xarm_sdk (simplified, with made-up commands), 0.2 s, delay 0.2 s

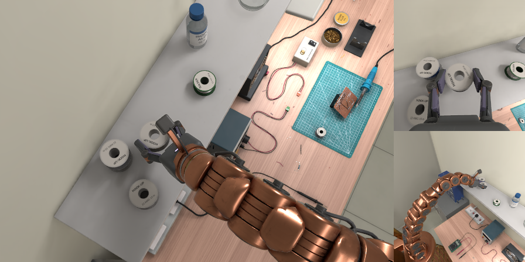R 772 50 601, 80 -12 -59, -15 -99 0, 56. Camera 561 188 1366, 19 -24 -95, -80 -60 0
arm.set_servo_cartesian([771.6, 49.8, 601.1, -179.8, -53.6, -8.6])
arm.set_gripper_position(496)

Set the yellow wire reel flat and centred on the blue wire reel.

arm.set_servo_cartesian([781.4, 66.9, 615.0, -180.0, -53.7, -7.9])
arm.set_gripper_position(463)
